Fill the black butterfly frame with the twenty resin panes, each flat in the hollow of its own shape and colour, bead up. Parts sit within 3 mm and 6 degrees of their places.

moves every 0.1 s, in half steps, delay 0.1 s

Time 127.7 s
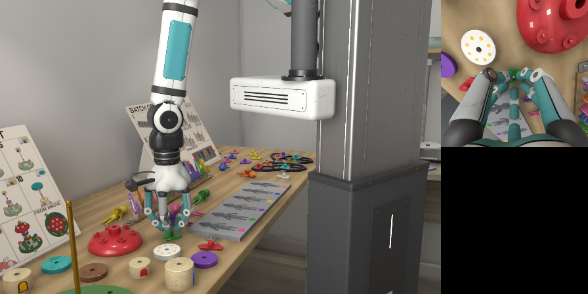C512 R469590473500600500517500599021t500482647i517494647m511515647r489515646l482494646e496430484

R502506502t500505500i494502500m497496500r503496500l504502500
Rm497497500r503497500l505502500
Rt500504498i496501498m497496498r503496498l504501498
Rt500510494i488504492m492489492r508489492l512504493
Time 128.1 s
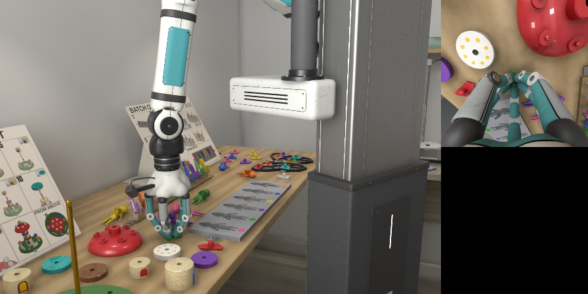C512 R468593473500600500517500599011t500487647i512496647m508511647r492512647l486496647e495432483

R503498503t500512492i485505489m491487489r510487489l514504490
R507474511500504500500t500510494i487504492m492489492r508489492l511504493
R513452522500510500500t500510494i487504491m492489491r508488491l512504492
R529456545500520500500t500513492i483506488m489486488r511484488l516505489
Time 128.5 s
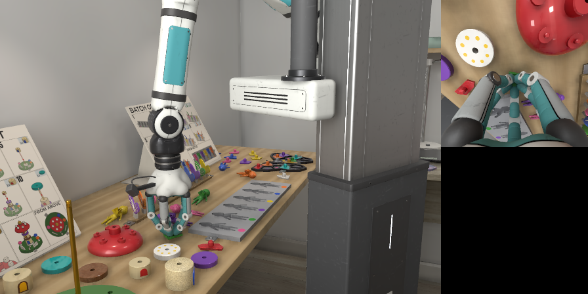C512 R469591474500600500518500598008t500489646i511497646m507509646r493510646l488496646e496430484

R544472568500532500500t500514491i481506487m488484487r512483487l518506488
R553486587500540500500t500515491m488484487r512483486
R560496599500544500500t500515490i480506486m488484486r512482485l519506487
R562498603502546500500m488483486r513482485
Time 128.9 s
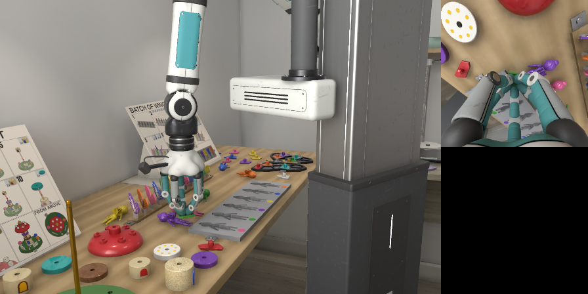C512 R478584487500600500539500592007t500489646i510497646m507509645r493510646l488496645e499422494

R564498602502548500500
R564500602500548500500
R564500602500546500500
R564500600500546500500
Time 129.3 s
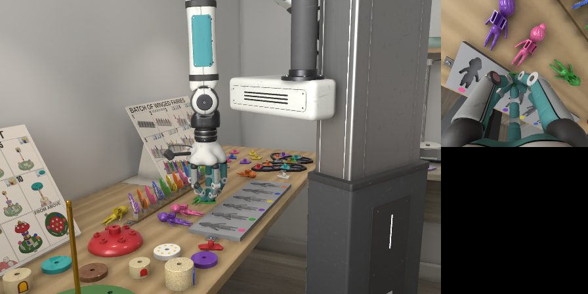C512 R491584510500600500570500572007t500489646i510497646m507509645r493510646l488496645e499419510

R562500601500546500500
R561500599502546500500
R561500597502546500500
R561500597502544500500
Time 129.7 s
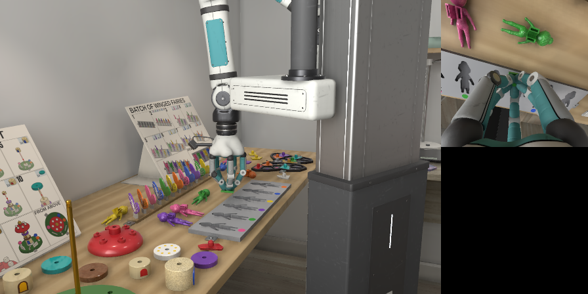C512 R505584532500600499590500543007t500489646i510497646m507509645r493510646l488496645e504419534

R561500597502544500500
R561498597502546500500
R562498601502546500500
R562500603502546500500
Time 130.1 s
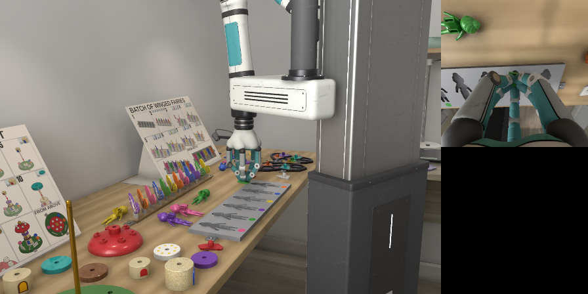C512 R519584554500600499600500509007t500489646i510497646m507509645r493510646l488496645e518419556

R562500603502548500500
R560500601500548500500
R560498601500546500500i480507485m487484486r512482485
R562498603500546500500
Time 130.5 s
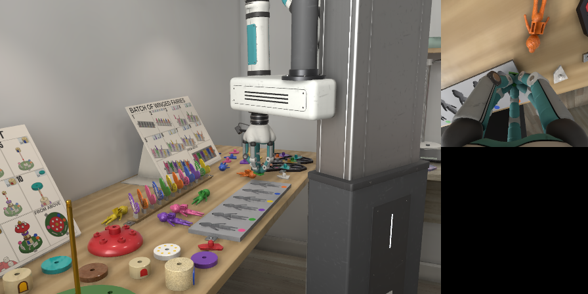C512 R533584576500600500596500473007t500489646i510497646m507509645r493510646l488496645e536420569

R565500604500548500500
R564500602502548500500
R564498600502546500500
R562498603502546498500
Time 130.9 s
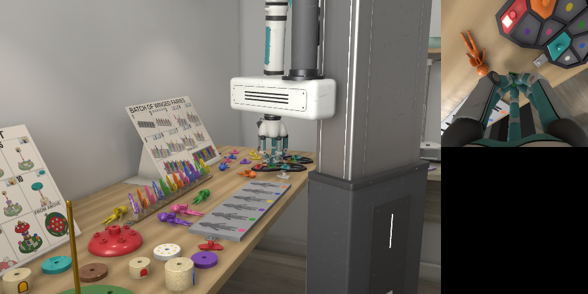C512 R548584601499600500577500437007t500489646i510497645m507509645r493510646l488496645e555423578

R562500601502546498500
R555502588502542500500
R545506572500534500500
R532514550500524500500
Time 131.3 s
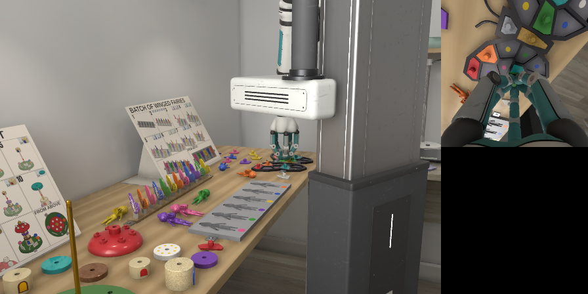C512 R560584620500600500555500417007t500489646i510497645m507509645r493510646l488496645e562427582

R519522529502514500500
R509520512
R502514502
R500506498
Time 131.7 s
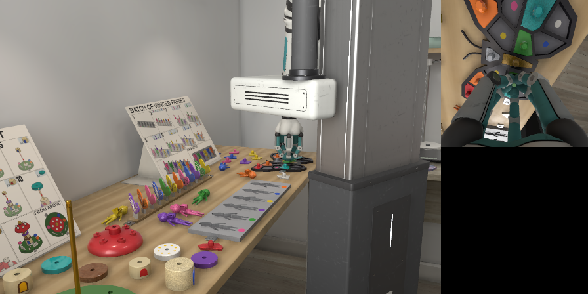C512 R565589628499600500544500410007t500489646i510497645m507509645r493510646l488496645e565433586

hold
hold
hold
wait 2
R499498496
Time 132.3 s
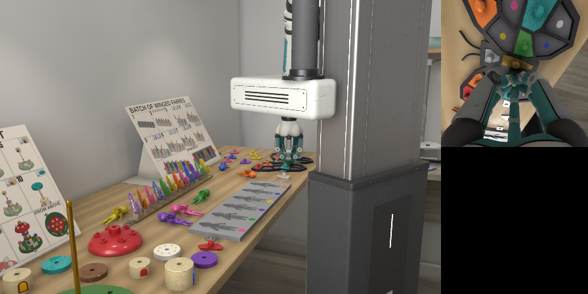C512 R565590628500600500545500411007t500489646i510497645m507509645r493510646l488496645e565434586

hold
hold
hold
R500498502500508500500
R501500504500514500500
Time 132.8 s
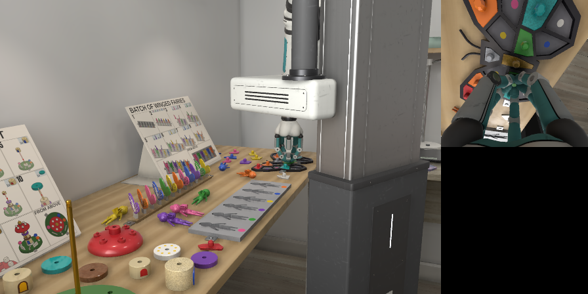C512 R564590628500600500545500411007t500489646i510497645m507509645r493510646l488496645e565434586

R500502502500510500500
R500504498t500512493i485505490m490488490r509485489l515505490
R500506498t500504498i495502497m496496497r503495497l505502497
R500506498t500499500i501500500m501500500r500501500l499500500
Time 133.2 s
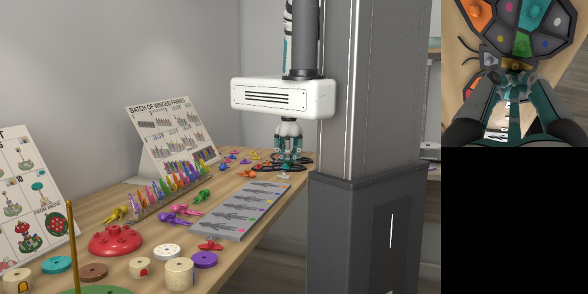C512 R564590629500600500538500408007t500489646i510497645m507509645r493510646l488496645e565435587

R502504498
Rt500499500m500500499r500500499
Ri500500499m500501499r499500499l500500499
Rt500498499i502499499m501502499r498502499l498499499
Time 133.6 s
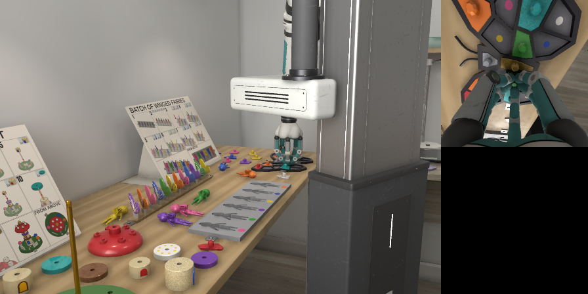C512 R565592629500600500538500408011t500487646i512496646m508511646r492512646l486496646e565436587

R500498498t500497499r498502500l497499500
R498496498t500498499i501500500r499501500l499499500
R488482494500494500500t500497501i503499501m502502501r499502501l497499501
R474470485500486500500t500497501i504499501m502502501l498499501
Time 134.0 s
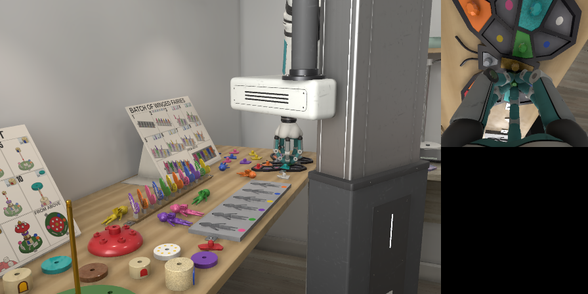C512 R564591629500600500538500408016t500484645i514496645m509512645r490513645l484495645e565435587

R451470464500476500500m502502501
R432474444500470500500m501502501r499501501
R428476434500470500500
R431476432500470500500
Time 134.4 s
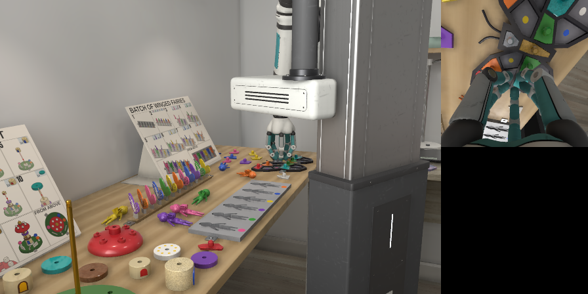C512 R554585621500600500553500415020t500482646i517495646m511514646r489515646l483494646e558429582

R433476429500470500500
R430478428500470500500
R431478423498468500500
R432476419498468500500
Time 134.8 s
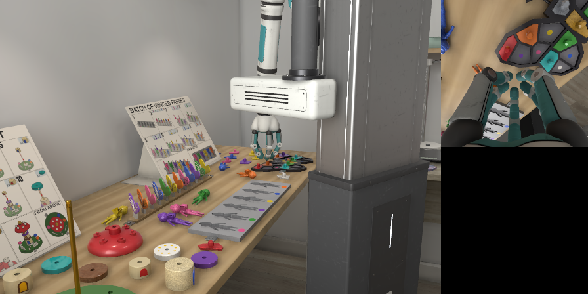C512 R538581606501600501571500430021t500481646i518495646m511515646r489515647l483494646e547421574

R433476413498468502500
R432476409498468502500
R435476402500468500500
R437478395500466500500
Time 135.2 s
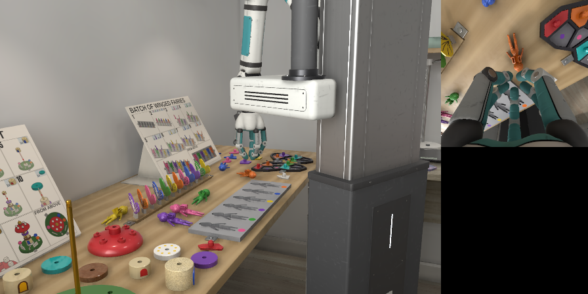C512 R523575587500600500587500450021t500481646i518495646m511515646r489515647l483494646e536415563

R440480389498466502500
R443482384498466502500
R448484379498464500500
R451486374498464500500
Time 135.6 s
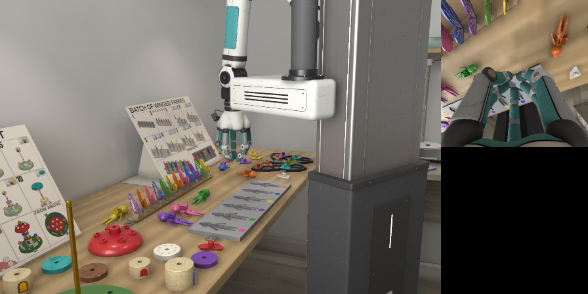C512 R509571563500600501597500474021t500481646i518495646m511515646r489515647l483494646e525409547

R455488373498464500500
R459492374498464500500
R463496375498462502500
R467498374498462500500
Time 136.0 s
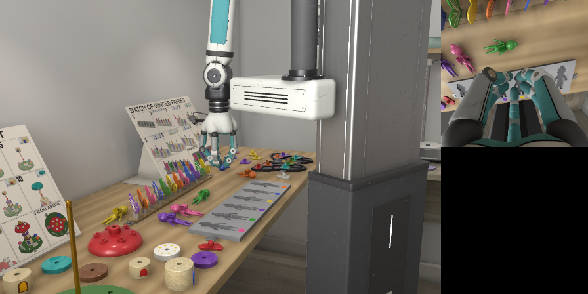C512 R498569536501600501600499502021t500481646i518495646m511515646r489515647l483494646e517406528

R471502373496460501500
R477506372496460501500
R484512374498460500500
R489516377498458500500
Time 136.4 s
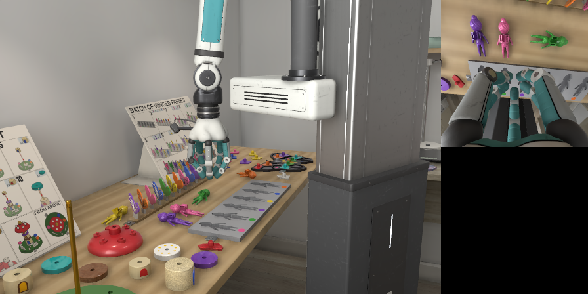C512 R491569508500600501595499532021t500481646i518495646m511515646r489515647l483494646e513407508

R496522382498458500500
R503528387498460500500
R510536391498462500500
R514542400498464500500
